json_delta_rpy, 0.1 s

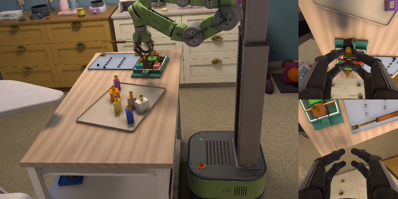R 483 -402 206, 0 0 -100, 94 -34 -1, 14, tips 18 -15 146, 18 15 147, -18 15 146, -18 -15 146. L 431 6 152, -1 -25 -97, 100 -7 0, 11, tips 18 13 146, 18 -14 146, -18 -6 143, -18 5 143. Base. Camera 136 1559 768, 17 -85 -49, -99 -14 -9

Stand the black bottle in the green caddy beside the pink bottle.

{"left": {"position": {"x": -8.9, "y": -21.5, "z": 5.1}, "rotation": {"roll": 0.1, "pitch": 0.2, "yaw": -3.0}, "grip": 0.00}}
